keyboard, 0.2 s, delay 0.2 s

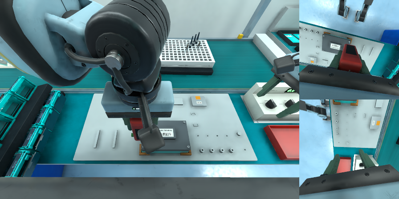R 333 292 199, 0 100 1, -27 -1 96, 60. L -18 281 130, 0 100 -1, -100 0 -1, 42. Base. Head 0 54. Camera 516, 0 81 58, 100 0 0

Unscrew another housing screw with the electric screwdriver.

L> x9
